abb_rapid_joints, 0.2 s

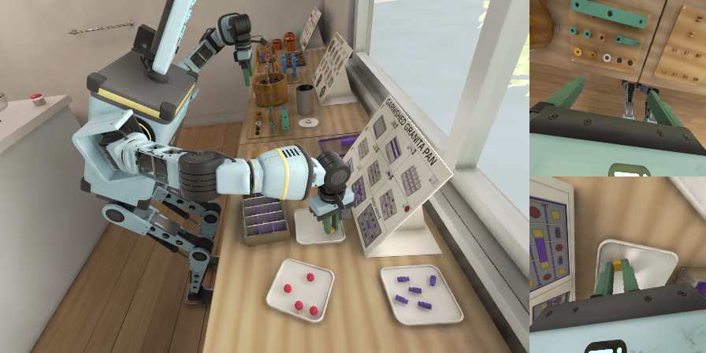R joints 127 38 -111 58 -77 77 -98, 651 -367 26, 0 1 -100, -90 -44 -1, 16. L joints 155 65 -94 121 -64 105 -121, 391 301 257, 1 0 -100, 0 -100 0, 110. Torso joints 338. Base. Camera 565 -932 659, -11 79 -60, 99 4 -13
T_ROB_R: MoveAbsJ [127.1,37.9,-111.2,58.4,-76.5,76.9,-97.9], vmax, fine, tool0;
T_ROB_R: g_MoveTo 16.0;
T_ROB_L: MoveAbsJ [155.3,64.7,-93.6,121.1,-63.8,104.9,-120.6], vmax, fine, tool0;
T_ROB_L: g_MoveTo 110.0;
Set_torso [338.2];
Set_base [0.0,0.0,0.0];

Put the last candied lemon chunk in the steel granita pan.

T_ROB_R: MoveAbsJ [128.7,38.3,-110.8,59.1,-76.4,78.5,-97.6], vmax, fine, tool0;
T_ROB_R: g_MoveTo 13.2;
T_ROB_L: MoveAbsJ [155.4,64.8,-93.6,121.2,-63.8,104.9,-120.6], vmax, fine, tool0;
